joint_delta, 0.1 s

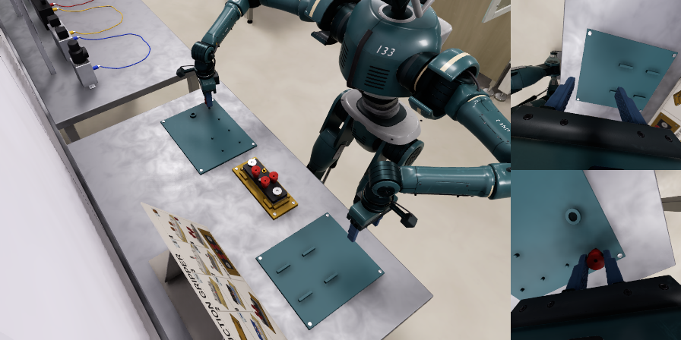R joints 66 76 -83 100 -99 75 -137, 406 -425 50, 0 0 -100, -31 -95 0, 26. L joints 107 72 -110 115 -87 84 -49, 397 333 167, 0 0 -100, 100 -2 0, 69. Torso joints 452. Base. Camera 911 584 1035, -36 -51 -78, -82 58 0

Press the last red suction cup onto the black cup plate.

R529512524523518552505489 B500500500
